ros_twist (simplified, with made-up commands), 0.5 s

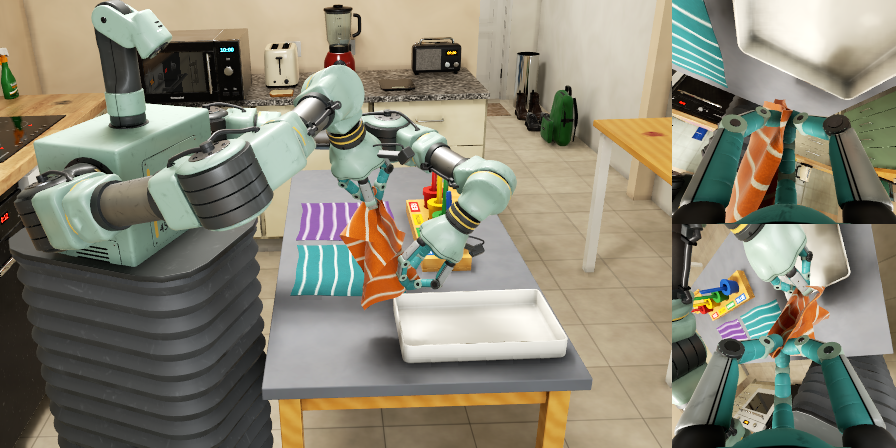R 441 103 297, 10 47 -88, -54 -72 -45, 0, tips 0 -10 144, 2 4 141, -8 2 143. L 493 145 122, -58 -15 -80, 80 -31 -52, 0, tips 0 9 143, 8 -3 141, -7 2 140. Base. Camera 799 -933 739, -35 84 -41, 93 37 -3

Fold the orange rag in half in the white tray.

right_twist: {linear: {x: 0.003, y: 0.015, z: -0.030}, angular: {x: -0.01, y: 0.17, z: -0.38}}
right_gripper: {position: 0.026}
right_thumb: {thumb_x: 0.000, thumb_y: 0.000, thumb_z: 0.000}
right_index: {index_x: 0.000, index_y: 0.000, index_z: 0.000}
right_middle: {middle_x: 0.000, middle_y: 0.000, middle_z: 0.000}
left_twist: {linear: {x: 0.055, y: 0.038, z: 0.013}, angular: {x: 0.07, y: -0.20, z: 0.06}}
left_gripper: {position: 0.022}
left_thumb: {thumb_x: 0.000, thumb_y: 0.000, thumb_z: 0.000}
left_index: {index_x: 0.000, index_y: 0.000, index_z: 0.000}
left_middle: {middle_x: 0.000, middle_y: 0.000, middle_z: 0.000}
cmd_vel: {linear: {x: 0.000, y: 0.000}, angular: {z: 0.000}}
